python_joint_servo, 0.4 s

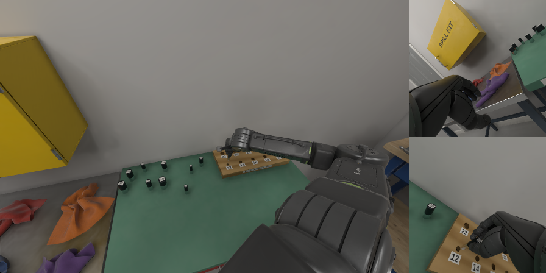R joints -22 74 7 117 32 -67 71, 429 -465 938, 2 -3 -100, 80 -59 3, 4, tips 12 30 104, 20 46 106, 5 48 105, -8 36 47, -18 36 42. L joints -54 75 -26 143 -66 -64 111, 264 259 900, 50 0 -87, -87 0 -50, 39, tips 13 -14 105, 18 -66 105, 3 -65 105, -11 -65 102, -23 -67 92. Torso joints 783. Base. Head -40 40. Camera 116 -55 1463, 59 -49 -64, -64 -77 0
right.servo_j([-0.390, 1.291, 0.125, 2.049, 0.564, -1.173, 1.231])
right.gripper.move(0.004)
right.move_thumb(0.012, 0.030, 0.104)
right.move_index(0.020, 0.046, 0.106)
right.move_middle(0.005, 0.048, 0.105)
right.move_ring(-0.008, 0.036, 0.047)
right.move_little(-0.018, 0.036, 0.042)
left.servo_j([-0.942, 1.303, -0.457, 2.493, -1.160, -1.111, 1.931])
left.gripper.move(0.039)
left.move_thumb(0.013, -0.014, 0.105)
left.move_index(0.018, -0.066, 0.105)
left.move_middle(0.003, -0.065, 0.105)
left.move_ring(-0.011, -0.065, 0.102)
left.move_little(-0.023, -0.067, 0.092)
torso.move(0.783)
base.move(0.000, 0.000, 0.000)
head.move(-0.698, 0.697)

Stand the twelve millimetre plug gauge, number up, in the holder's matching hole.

right.servo_j([-0.309, 1.272, 0.008, 1.988, 0.535, -1.134, 1.226])
right.gripper.move(0.000)
right.move_thumb(0.013, 0.038, 0.102)
right.move_index(0.019, 0.041, 0.104)
right.move_middle(0.005, 0.043, 0.103)
right.move_ring(-0.009, 0.036, 0.047)
left.move_thumb(0.013, -0.013, 0.105)
left.move_middle(0.003, -0.066, 0.105)
left.move_ring(-0.011, -0.066, 0.102)
